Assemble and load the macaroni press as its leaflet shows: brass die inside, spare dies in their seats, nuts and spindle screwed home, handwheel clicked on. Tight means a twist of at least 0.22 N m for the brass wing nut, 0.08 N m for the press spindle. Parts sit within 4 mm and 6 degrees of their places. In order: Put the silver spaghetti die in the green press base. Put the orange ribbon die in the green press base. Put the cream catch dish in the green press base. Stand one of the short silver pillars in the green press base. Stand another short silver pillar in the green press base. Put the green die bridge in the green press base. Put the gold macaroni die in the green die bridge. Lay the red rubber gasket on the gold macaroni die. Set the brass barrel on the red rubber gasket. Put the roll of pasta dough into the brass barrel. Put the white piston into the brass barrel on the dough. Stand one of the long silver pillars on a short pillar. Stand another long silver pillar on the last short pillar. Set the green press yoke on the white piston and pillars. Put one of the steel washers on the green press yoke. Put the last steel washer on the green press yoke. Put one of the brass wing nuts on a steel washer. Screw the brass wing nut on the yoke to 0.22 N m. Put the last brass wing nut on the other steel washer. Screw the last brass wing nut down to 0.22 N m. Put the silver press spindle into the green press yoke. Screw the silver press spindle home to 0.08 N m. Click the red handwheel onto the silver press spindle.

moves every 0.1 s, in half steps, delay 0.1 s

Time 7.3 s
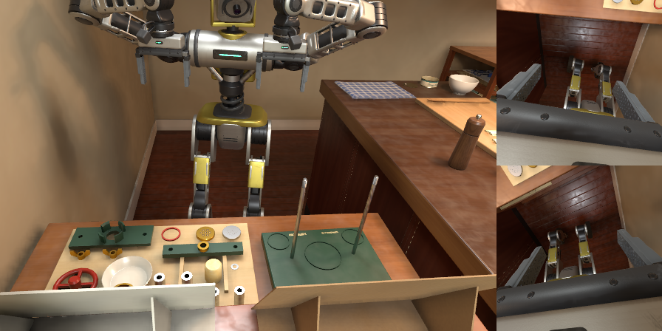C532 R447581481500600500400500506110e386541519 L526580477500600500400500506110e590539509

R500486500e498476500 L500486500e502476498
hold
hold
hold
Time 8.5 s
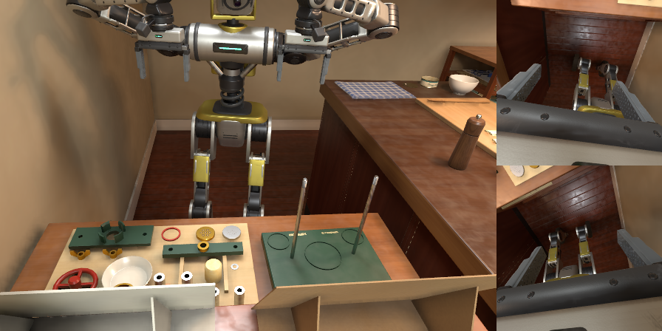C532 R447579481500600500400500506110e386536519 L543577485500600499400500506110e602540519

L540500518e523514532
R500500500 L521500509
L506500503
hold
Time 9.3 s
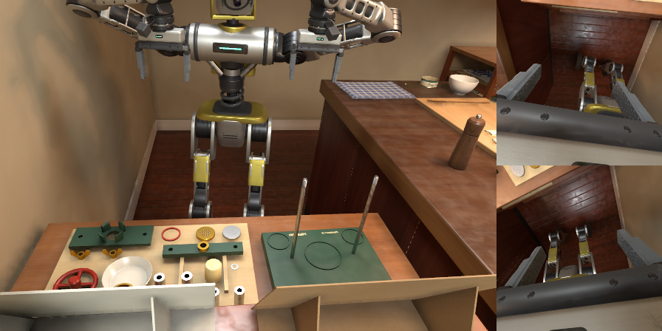C532 R447579481500600500400500505110e386536518 L551577489500600500400500505110e608544526

L502502498 B521501540
B528501551
R502500498 B533502561
B536502568
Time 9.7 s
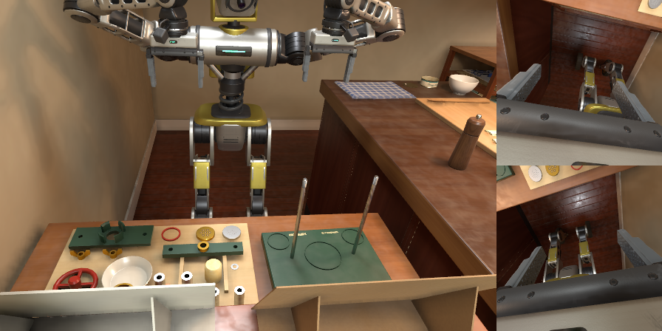C532 R460579465500600500400500492110e393536498 L561577487500600500400500492110e613544531

R502500498 L502500500 B538503572
B539503573
R502500500 B538503571
B535502567
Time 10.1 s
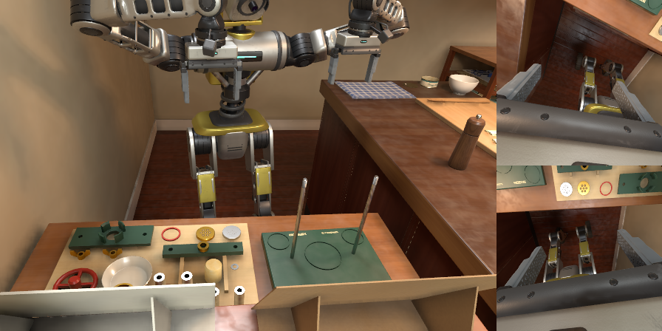C532 R485579444500600500404500470110e412536462 L579577488500600500405500470110e620544542

B531502560
B526501550
L500500500 B520501538
B514500525
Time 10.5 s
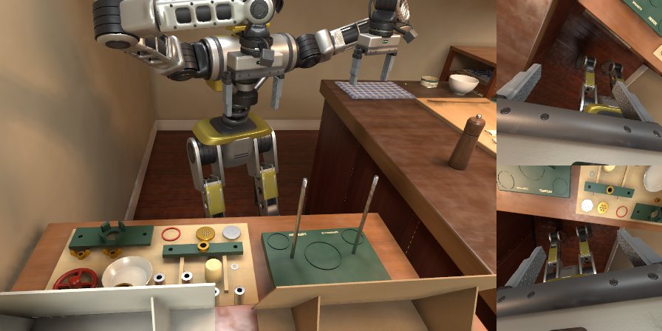C532 R508579432500600500411500454110e435536435 L593577491500600500411500454110e624544552

R496500501 L498498500 B506500512
B501500510
B499500522
B500500540
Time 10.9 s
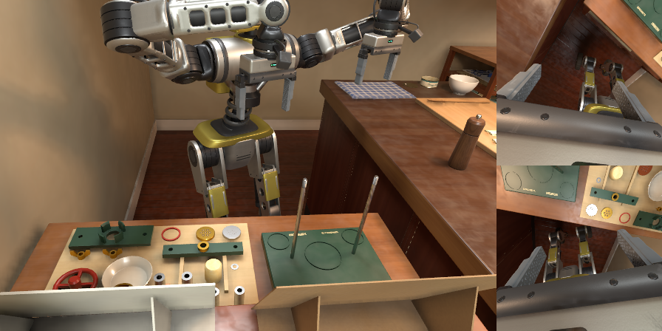C532 R513579430500600500413500450110e442536429 L595577493500600500413500450110e624544555

R504500501 B500500554
L502502502 B500500561
B500500561
B501500554
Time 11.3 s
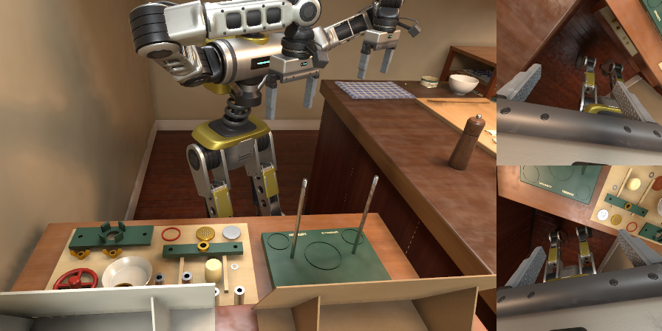C532 R530579434500600500423500436110e457536421 L600577510500600500423500436110e619544574

B501500542
B500500525
L498498498
R496498499 L498498498
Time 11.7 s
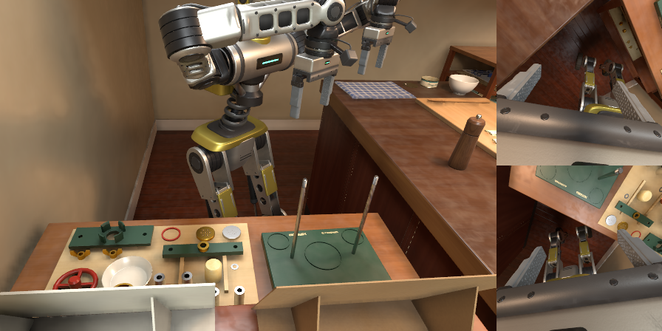C532 R540579438500600500430500428110e472536416 L602577521500600500430500428110e612544589

R498500498
hold
hold
hold
hold
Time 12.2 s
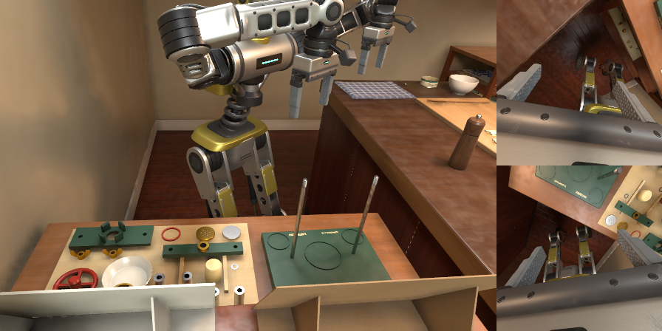C532 R540579438500600500430500429110e472536416 L602577521500600500430500429110e612544588

R492518499
R482538497
R468560495500502500500
R460576494498502498493
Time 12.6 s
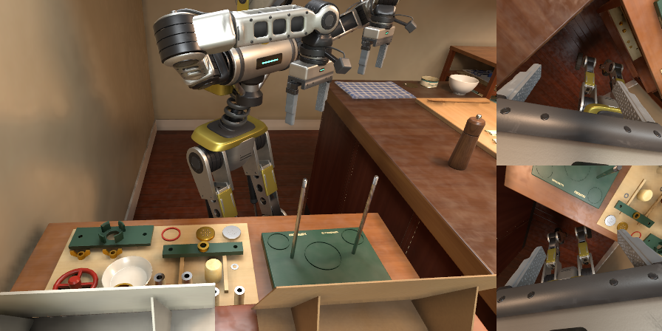C532 R537584437500600500430500429110e470538415 L602577521500600500430500429110e612544588

R457586493498502498500e452540486
R455590493500502500483e451538490
R453592493500502500500
R453592493498502500478
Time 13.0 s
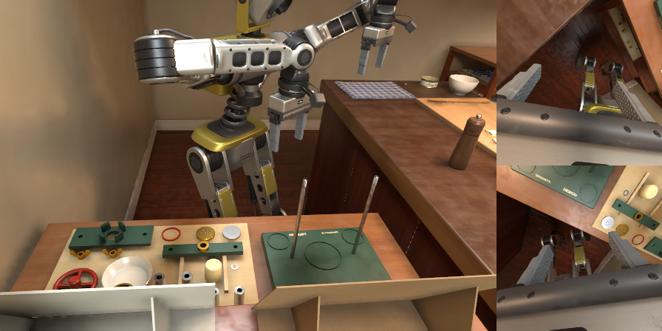C532 R527604436501600499429500430086e460546412 L602577521500600500430500428110e612544589

R453592493
R454592495500502498500
R455592493500502498500
R453592493498502500500
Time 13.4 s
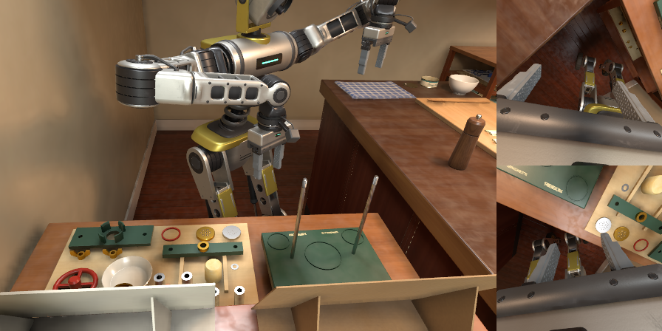C532 R516627434502600498428501431064e447561412 L602577521500600500430500428110e612544589

R453592493498502500500e460536510
R453590493
R455590493498502498500
R455592493e463542517 Le498500500
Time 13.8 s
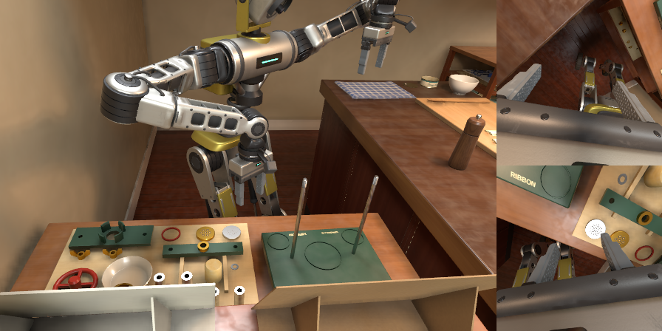C532 R507645433502600498427500432064e441567414 L602577521500600500430500428110e612544589

R455588493e465540519
R459578494498502500500
R474546496
R492514499
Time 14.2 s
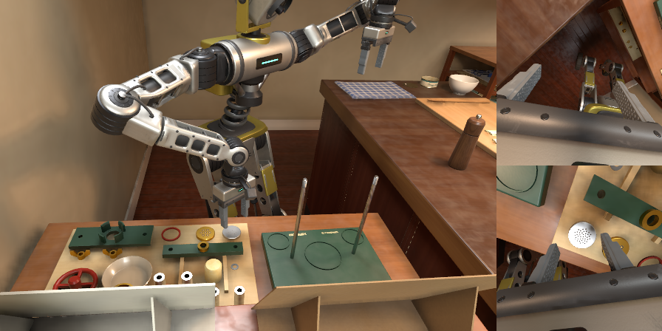C532 R498663431503600497426500433064e434575417 L602577521500600500430500429110e612544589

hold
hold
R500510502
R497522504500498500500
R497524504
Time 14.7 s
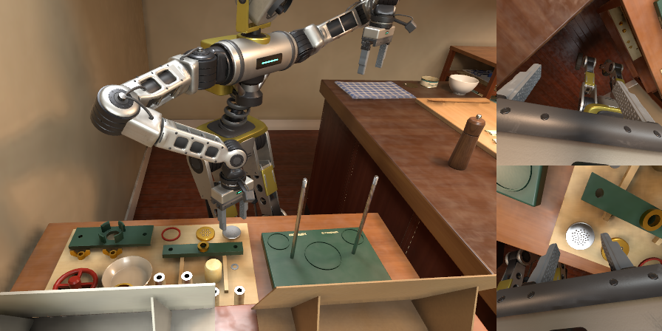C532 R497664431503600496426500433064e434575417 L602577521500600500430500428110e612544589

R497522504500498498500
R498514502
hold
hold
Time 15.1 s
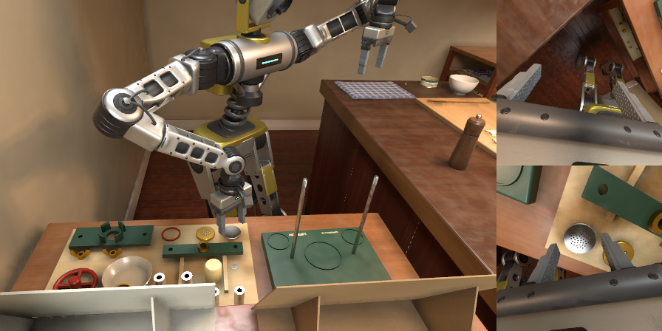C532 R497669432504600496427500432064e435577417 L602577521500600500430500429110e612544589

R500514500
R500528500
R498524500500500502500
R500514500
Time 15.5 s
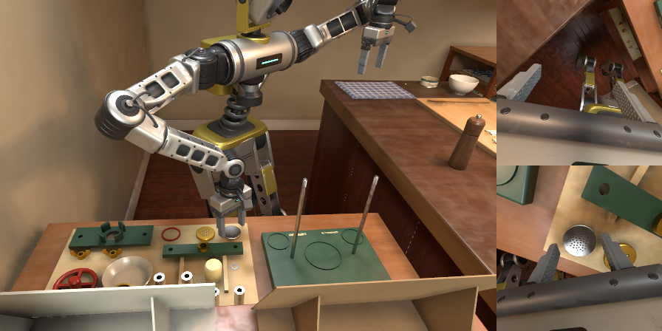C532 R497672432504600496427500432064e437578416 L602577521500600500430500429110e612544589

R500506500
hold
hold
R500500500498500500483
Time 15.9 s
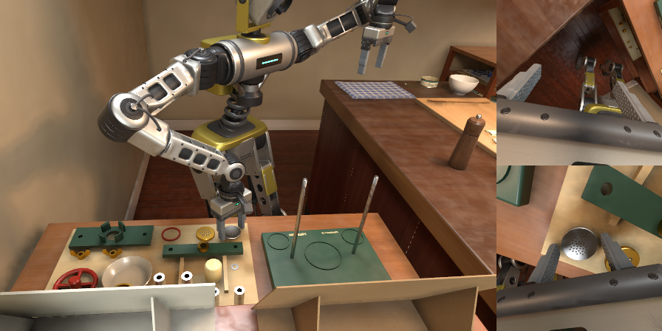C532 R497674432503600496427500432064e438578415 L602577521500600500430500428110e612544589

hold
hold
hold
R500500502502500500493
R500500500500500500504
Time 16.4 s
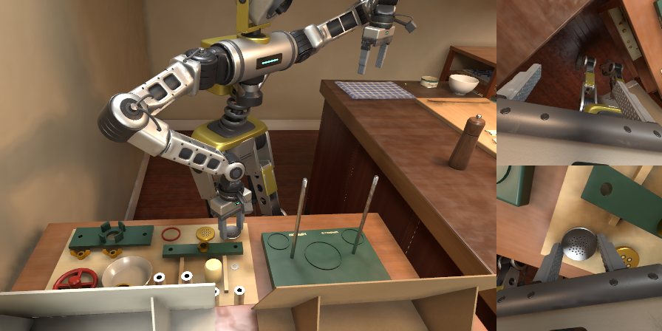C532 R497674432503600496427499432053e438578415 L602577521500600500430500428110e612544589

R500500500
hold
hold
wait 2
R500480500
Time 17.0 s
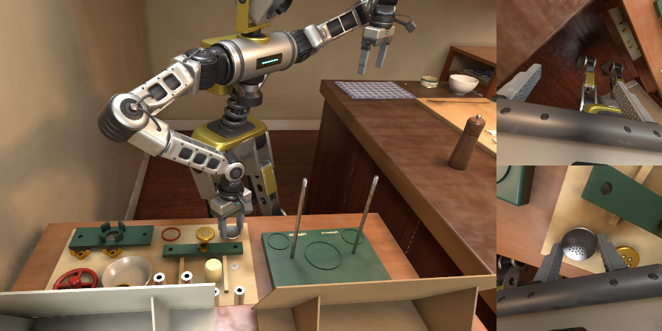C532 R497674432503600496427499432053e438578415 L602577521500600500430500428110e612544589

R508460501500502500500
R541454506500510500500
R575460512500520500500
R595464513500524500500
